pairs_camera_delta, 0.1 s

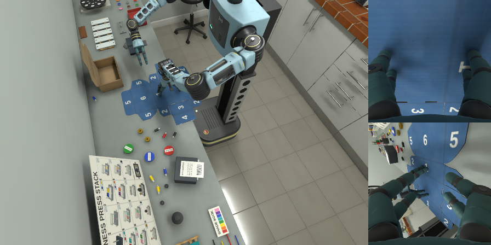R -258 -385 1216, 27 95 16, -16 -12 98, 47, tips 19 -31 131, 19 32 131, -19 32 131, -19 -32 131. L -96 -206 1236, 2 45 89, -95 28 -13, 112, tips 19 66 131, 19 -66 131, -19 -66 131, -19 67 131. Base. Camera 1883, -2 -45 -89

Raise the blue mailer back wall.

R: position x=-4 y=+3 z=+2 rotation rx=+0.1 ry=+0.0 rz=+0.1 grip=-16 thumb thumb_x=+0 thumb_y=+11 thumb_z=-2 index index_x=+0 index_y=-14 index_z=-3 middle middle_x=+0 middle_y=-14 middle_z=-3 ring ring_x=+0 ring_y=+14 ring_z=-3 | L: position x=+5 y=-4 z=-3 rotation rx=-0.2 ry=-0.4 rz=+0.2 thumb thumb_x=+0 thumb_y=-2 thumb_z=+1 middle middle_x=+0 middle_y=+0 middle_z=+0 ring ring_x=+0 ring_y=-3 ring_z=+1
